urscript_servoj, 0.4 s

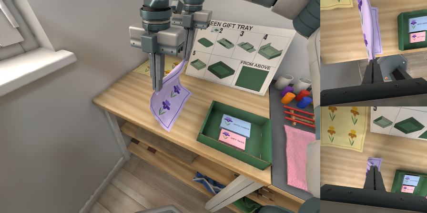R joints 115 32 -100 80 -70 98 -94, 666 -220 187, -1 0 -100, -63 -77 0, 2. L joints 134 6 -110 99 -47 74 -140, 480 -67 189, -1 0 -100, -63 -78 0, 2. Torso joints 499. Base. Head -10 45. Camera 135 -15 447, 69 -12 -71, -17 -98 0
servoj([2.0148, 0.5654, -1.7413, 1.3964, -1.2133, 1.7094, -1.6323]) # right
rq_move(250) # right
servoj([2.3332, 0.1010, -1.9148, 1.7218, -0.8204, 1.2871, -2.4479]) # left
rq_move(251) # left
set_torso([0.499])
set_base([0.000, 0.000, 0.0000])
set_head([-0.1739, 0.7839])

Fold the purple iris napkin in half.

servoj([1.9826, 0.5155, -1.7638, 1.3572, -1.2265, 1.6623, -1.6332]) # right
rq_move(245) # right
servoj([2.2943, 0.1366, -1.9491, 1.7482, -0.8701, 1.2623, -2.4633]) # left
rq_move(255) # left
set_torso([0.498])
set_base([0.000, 0.000, 0.0004])
